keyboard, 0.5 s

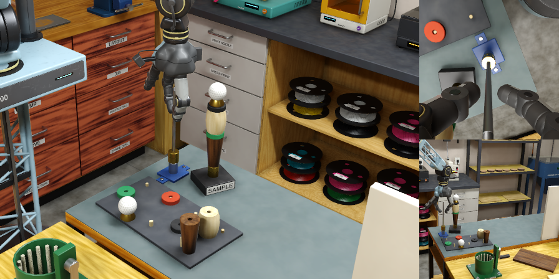R -56 688 1372, 0 100 0, -37 0 93, 19, tips 0 -22 176, 30 122 159, 0 20 178, -30 125 157. Base. Camera 1760, 2 49 87, 100 -4 0

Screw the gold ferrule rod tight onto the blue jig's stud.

> s1 q37 index 0 0 -1
